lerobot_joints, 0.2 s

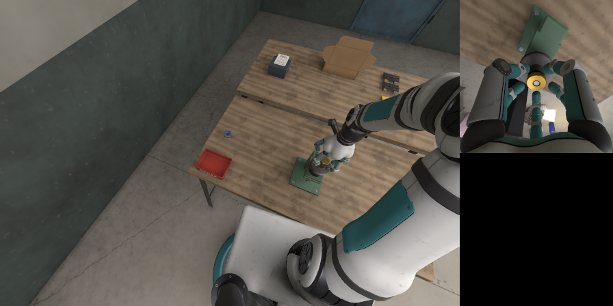R joints 5 15 127 0 38 117, 467 -35 244, 0 0 -100, -53 -85 0, 48, tips 0 -32 147, 30 -10 146, 19 25 146, -19 26 146, -30 -9 147. Torso joints 755. Camera 5 209 924, 47 16 -87, 33 -94 0
{"j1.pos": 5.1, "j2.pos": 15.1, "j3.pos": 127.1, "j4.pos": 0.1, "j5.pos": 37.9, "j6.pos": 116.7, "grip.pos": 30, "thumb_x.pos": 0.0, "thumb_y.pos": -32.4, "thumb_z.pos": 146.9, "index_x.pos": 30.0, "index_y.pos": -10.0, "index_z.pos": 146.2, "middle_x.pos": 18.6, "middle_y.pos": 25.3, "middle_z.pos": 146.1, "ring_x.pos": -18.8, "ring_y.pos": 26.0, "ring_z.pos": 146.3, "little_x.pos": -30.4, "little_y.pos": -9.4, "little_z.pos": 146.8, "t1.pos": 754.5}

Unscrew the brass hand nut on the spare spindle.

{"j1.pos": 5.1, "j2.pos": 15.0, "j3.pos": 127.2, "j4.pos": 0.2, "j5.pos": 37.9, "j6.pos": 143.0, "grip.pos": 30, "thumb_x.pos": 0.0, "thumb_y.pos": -31.8, "thumb_z.pos": 146.1, "index_x.pos": 30.2, "index_y.pos": -10.0, "index_z.pos": 146.1, "middle_x.pos": 18.9, "middle_y.pos": 24.6, "middle_z.pos": 146.1, "ring_x.pos": -19.2, "ring_y.pos": 26.7, "ring_z.pos": 146.3, "little_x.pos": -30.3, "little_y.pos": -9.4, "little_z.pos": 146.9, "t1.pos": 754.5}
